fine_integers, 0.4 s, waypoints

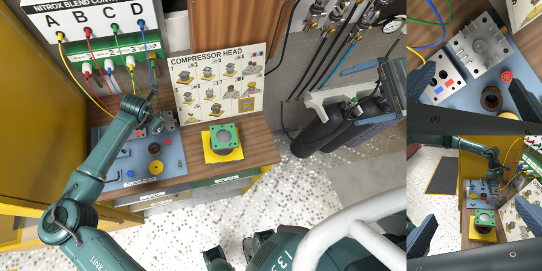R 382 -243 395, 12 95 -29, 95 -2 31, 110. L 601 250 121, 31 -7 -95, -76 -62 -20, 104. Base. Camera 190 168 807, 41 -11 -91, -26 -97 0
38232,-24335,39476,-13297,-16424,-13336,11000,60056,24980,12096,-27179,13399,-4756,10437,0,0,0

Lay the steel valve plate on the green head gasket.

38235,-24333,39470,-13298,-16425,-13334,11000,62421,30111,11157,-29443,6086,-6819,10437,-20,1,5
